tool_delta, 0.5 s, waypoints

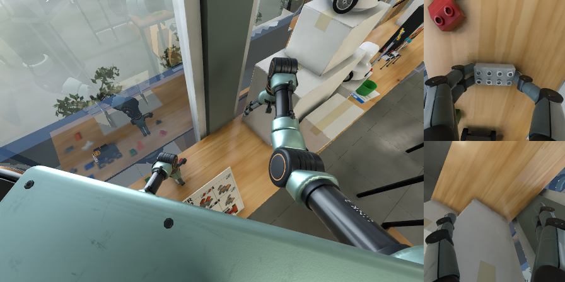R 221 594 457, 0 100 0, -97 0 24, 126, tips 0 -75 146, 12 74 147, -12 74 147. L -187 908 277, 0 100 0, 68 0 -74, 58, tips 0 37 145, 12 -37 147, -12 -37 146. Base. Camera 928, 0 87 49, 100 0 0

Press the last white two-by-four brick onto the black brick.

R500500500 L440491439500500503485t500470491i500525494m500525495 B500500500
